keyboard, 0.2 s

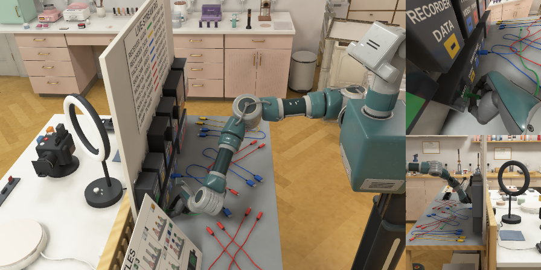R -146 929 845, -71 70 -7, 9 19 98, 0, tips 17 38 107, 18 59 111, 7 45 62, -10 43 56, -22 42 50. Base. Camera 972, -2 58 81, 100 3 0

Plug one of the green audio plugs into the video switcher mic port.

> a5 r1 s1
